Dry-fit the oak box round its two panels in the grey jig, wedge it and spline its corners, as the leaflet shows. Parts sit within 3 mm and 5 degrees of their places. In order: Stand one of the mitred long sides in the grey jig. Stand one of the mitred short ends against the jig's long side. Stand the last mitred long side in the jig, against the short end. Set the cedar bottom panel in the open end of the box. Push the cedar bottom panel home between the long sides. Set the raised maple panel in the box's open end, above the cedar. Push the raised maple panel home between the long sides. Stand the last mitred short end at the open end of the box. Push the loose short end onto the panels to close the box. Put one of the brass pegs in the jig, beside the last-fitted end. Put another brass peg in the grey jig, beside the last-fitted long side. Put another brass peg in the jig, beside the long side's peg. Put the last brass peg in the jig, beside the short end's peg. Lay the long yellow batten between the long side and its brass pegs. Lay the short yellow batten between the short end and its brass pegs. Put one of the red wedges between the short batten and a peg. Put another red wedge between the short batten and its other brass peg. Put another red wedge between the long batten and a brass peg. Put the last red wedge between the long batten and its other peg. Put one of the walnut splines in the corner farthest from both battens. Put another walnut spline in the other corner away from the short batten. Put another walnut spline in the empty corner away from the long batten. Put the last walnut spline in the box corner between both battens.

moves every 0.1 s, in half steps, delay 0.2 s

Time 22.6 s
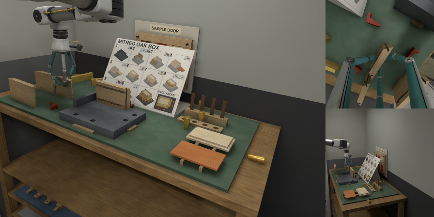C523 R396591531500600500444500417025t500483700i518510700m483510701e458502465

R517460474500526500500
R539442454500548500500e561470470
R556432435500568500500
R567430421500582500500
R573428415500590500500
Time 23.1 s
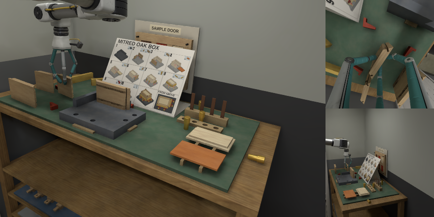C523 R398587528500600500434500425025t500483700i517510700m483510701e463499463

R574428413498592499500
R574428413498594499500
R572428413498594499500e582466420
R574434413498594499500e577470416
R574450413497594501500e572476413
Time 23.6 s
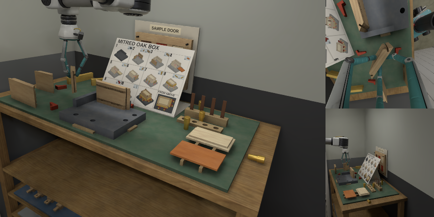C523 R413573512500600501403500475025t500483700i517510700m483510701e481494449

R571476416497590501500e566490411
R557526431498574499500e551512424
R540568452498552499500e533530446
R520586473498530499500e517538468
R506578487e508532484
